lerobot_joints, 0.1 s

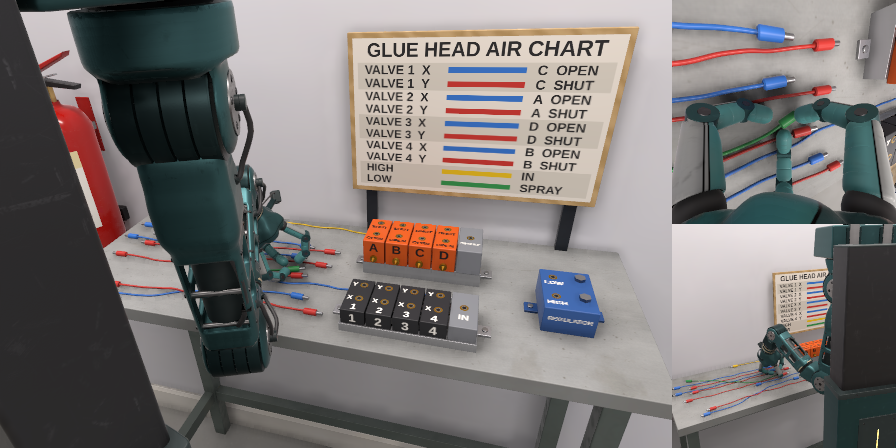R joints -39 3 125 -3 -94 138, 394 160 6, 31 -35 -88, -35 -91 23, 27, tips 0 -23 136, 19 11 137, -17 10 135. Torso joints 645. Base. Camera -194 -362 534, 72 50 -48, 54 -84 -5
{"j1.pos": -39.0, "j2.pos": 3.0, "j3.pos": 125.5, "j4.pos": -2.7, "j5.pos": -94.4, "j6.pos": 137.9, "grip.pos": 18, "thumb_x.pos": 0.0, "thumb_y.pos": -23.1, "thumb_z.pos": 136.0, "index_x.pos": 19.2, "index_y.pos": 11.1, "index_z.pos": 136.6, "middle_x.pos": -17.0, "middle_y.pos": 9.8, "middle_z.pos": 135.0, "t1.pos": 645.2, "forward.pos": 0.0, "left.pos": 0.0, "turn_left.pos": 0.0}

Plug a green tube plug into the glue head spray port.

{"j1.pos": -39.5, "j2.pos": 3.0, "j3.pos": 125.8, "j4.pos": -3.2, "j5.pos": -94.7, "j6.pos": 138.1, "grip.pos": 22, "thumb_x.pos": 0.0, "thumb_y.pos": -25.3, "thumb_z.pos": 136.6, "index_x.pos": 19.7, "index_y.pos": 11.4, "index_z.pos": 136.7, "middle_x.pos": -21.6, "middle_y.pos": 12.6, "middle_z.pos": 137.9, "t1.pos": 645.1, "forward.pos": 0.3, "left.pos": 0.0, "turn_left.pos": 0.0}
